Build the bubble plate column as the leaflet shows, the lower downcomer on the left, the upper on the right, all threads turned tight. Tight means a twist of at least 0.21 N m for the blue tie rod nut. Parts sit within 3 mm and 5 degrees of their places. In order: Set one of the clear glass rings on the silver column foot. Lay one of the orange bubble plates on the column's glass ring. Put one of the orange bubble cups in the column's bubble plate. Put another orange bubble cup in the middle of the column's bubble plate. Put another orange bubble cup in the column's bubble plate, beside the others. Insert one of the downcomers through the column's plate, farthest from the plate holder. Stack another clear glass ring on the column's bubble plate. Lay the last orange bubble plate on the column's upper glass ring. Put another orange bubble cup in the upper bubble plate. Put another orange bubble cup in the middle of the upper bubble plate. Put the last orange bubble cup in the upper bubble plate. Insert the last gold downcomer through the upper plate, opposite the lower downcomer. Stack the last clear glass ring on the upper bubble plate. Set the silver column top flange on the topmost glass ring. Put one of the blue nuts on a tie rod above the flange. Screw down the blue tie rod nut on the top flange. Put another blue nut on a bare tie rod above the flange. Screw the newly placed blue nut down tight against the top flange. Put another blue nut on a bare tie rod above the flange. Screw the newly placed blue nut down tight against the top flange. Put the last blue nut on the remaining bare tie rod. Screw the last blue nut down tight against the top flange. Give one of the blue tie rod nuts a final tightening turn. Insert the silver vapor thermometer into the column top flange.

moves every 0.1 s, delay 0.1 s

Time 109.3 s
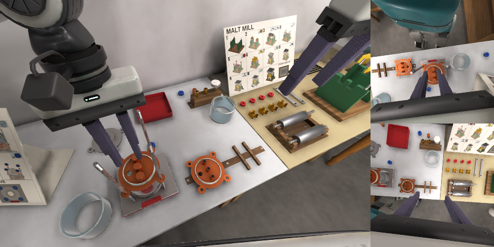C551 R564553324496599513595500532083e623504269 L470568292507599485408501460029e393504281 E496551

L484466508499493501500e493491488
L478480511499485500500e486498484
L475489512500475500500e481501481
L476495512500466501500e480501479
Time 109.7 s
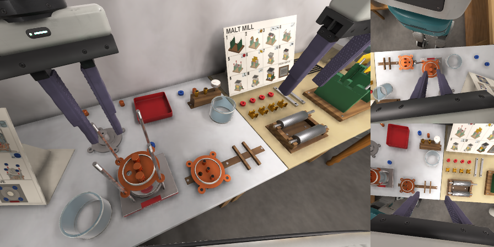C551 R564553324495599513595500532083e623504269 L463555296510598485416500446029e387502274 E496551

L479498511500462501500e482501479
L481499511500462501500e485501480
L482499511500463501500e487501482
L482499510501462501500e488501482
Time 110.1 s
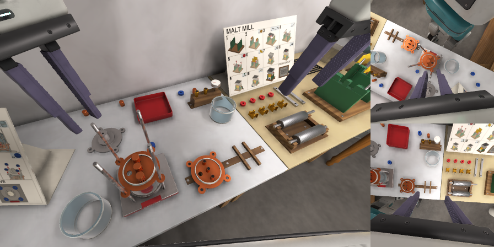C551 R564553324495599513595500532083e623504269 L453554301515599493459500409029e380502266 E496551

L482499509501462501500e490500483
L482500509500462501500e492500485
L482500510499462501500e494500488
L482500510500463501500e495500489
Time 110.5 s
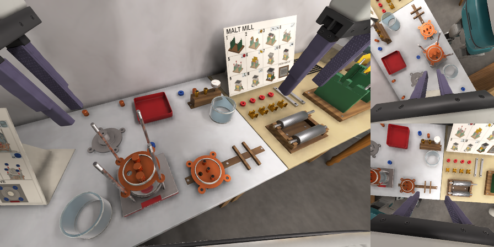C551 R564553324495599513595500532083e623504269 L446554305516599502516500401029e376503259 E496551

L482499510500463501500e495499489
L481500509500462501500e496499490
L480500509500462501500e497499491
L479500510499462500500e498499493
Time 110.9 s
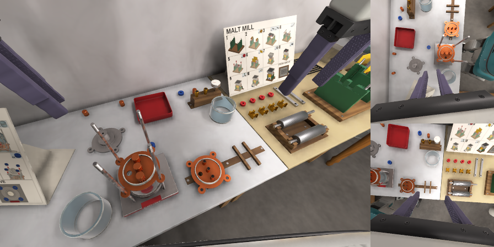C551 R564553324495599513595500532083e623504269 L437553309511599510568500426029e374502254 E496551

L477499511499464500500e498499494
L477499510500468501500
L481500508500475501500
L485500506500483500500
